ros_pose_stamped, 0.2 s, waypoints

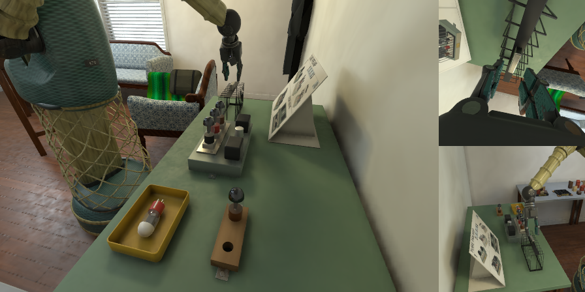R 697 355 195, -17 44 -88, -94 -35 0, 42. Camera 1201 -476 440, -48 69 -54, 82 57 0
pose: {position: {x: 0.6965, y: 0.3555, z: 0.1945}, orientation: {x: -0.798, y: 0.552, z: 0.200, w: 0.138}}
gripper: {position: 0.0425}

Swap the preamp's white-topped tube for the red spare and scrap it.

pose: {position: {x: 0.6967, y: 0.3554, z: 0.1753}, orientation: {x: -0.798, y: 0.552, z: 0.200, w: 0.138}}
